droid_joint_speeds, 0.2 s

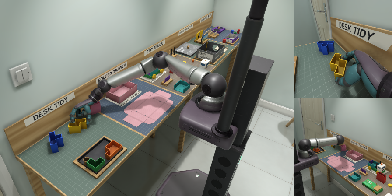R joints 15 92 66 64 -27 26 -22, 632 341 37, -30 50 -81, 76 64 11, 55, tips 15 9 124, 24 79 125, 6 79 125, -10 40 63, -21 39 57. Torso joints 730. Base. Camera -197 967 916, 44 -68 -58, -82 -57 4

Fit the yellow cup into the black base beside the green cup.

[0.05, -0.32, -0.10, 0.30, 0.06, -0.17, 0.29, 0.59, 0.000, 0.000, 0.000, 0.000, -0.005, 0.000, 0.000, 0.000, 0.000, 0.000, 0.000, -0.006, 0.000, 0.005, -0.006, 0.000, 0.000, 0.000, 0.00]
